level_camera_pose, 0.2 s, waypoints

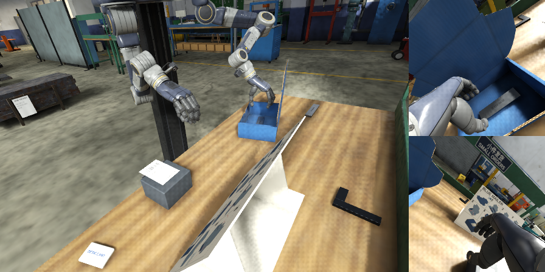R -78 318 632, 21 97 -16, 77 -26 -58, 45, tips 15 17 124, 21 77 125, 4 77 125, -12 77 121, -28 80 109. L 232 418 918, 0 100 -1, -92 0 40, 59, tips 15 -10 124, 21 -83 126, 4 -84 125, -13 -84 122, -27 -86 109. Base. Camera 521, -4 53 85, 100 8 0
R481579408521597484577474442045t500500500i500500500m500500500r500500500l500500500 L558604479500600499408500540059t500500500i500500500m500500500r500500500l500500500 B500500500

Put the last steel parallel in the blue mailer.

L567602501500600500408500538060m500500501l500500499
